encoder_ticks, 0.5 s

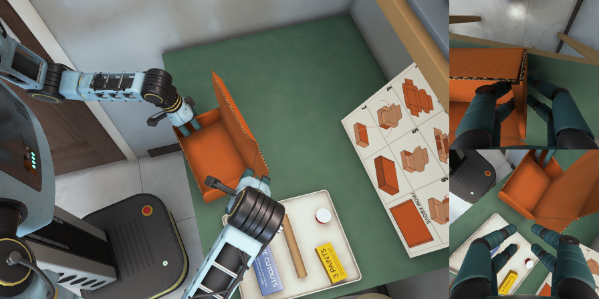R joints 22 42 -17 113 68 -95 -3, 457 -197 207, 14 42 -89, 75 54 38, 22, tips 19 -19 131, 19 19 131, -19 19 131, -19 -19 131. L joints 4 15 -31 107 10 -86 -57, 429 110 31, 27 -8 -96, 2 100 -8, 3, tips 19 9 131, 19 -10 130, -19 -10 130, -19 9 130. Torso joints 763. Base. Camera 351 -395 901, 14 41 -90, 92 -40 -4
2297,2527,1859,3338,2825,967,2009,22,19,-19,131,19,19,131,-19,19,131,-19,-19,131,2096,2217,1697,3261,2165,1065,1401,3,19,9,131,19,-10,130,-19,-10,130,-19,9,130,763,0,0,2048

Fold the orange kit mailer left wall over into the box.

2286,2533,1867,3355,2827,968,2015,22,19,-19,131,19,19,131,-19,20,131,-19,-19,131,2087,2221,1696,3276,2162,1063,1404,0,19,-12,120,19,24,106,-19,24,106,-19,-23,108,763,83,-14,2049
